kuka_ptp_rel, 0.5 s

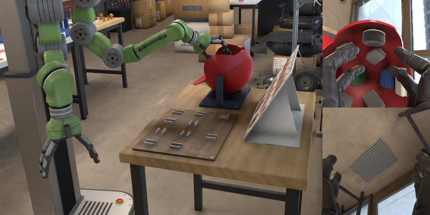R joints 63 -20 72 60 120 147 18, 260 -550 95, 0 0 -100, 78 63 0, 126, tips 18 -74 147, 18 74 147, -18 74 147, -18 -74 147. L joints 5 -14 51 80 -5 -73 -156, 644 345 196, 73 45 -51, 60 -9 79, 57, tips 18 37 146, 18 -36 147, -18 -29 146, -18 29 146. Torso joints 679. Base. Camera 730 -1446 629, -20 91 -36, 98 19 -6

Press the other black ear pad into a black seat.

R: PTP_REL {A1 0.01, A2 0.19, A3 -0.86, A4 0.38, A5 0.51, A6 -0.63, A7 0.50}
L: PTP_REL {A1 4.06, A2 3.54, A3 14.44, A4 -0.61, A5 31.92, A6 -35.74, A7 7.64}
L: GRIP(69.5)
L: SET_thumb({thumb_x -0.4, thumb_y 7.5, thumb_z 0.1})
L: SET_index({index_x 0.0, index_y -7.7, index_z 0.1})
L: SET_middle({middle_x 0.0, middle_y -10.5, middle_z 0.9})
L: SET_ring({ring_x 0.0, ring_y 10.5, ring_z 0.9})
SET_torso({t1 3.4})
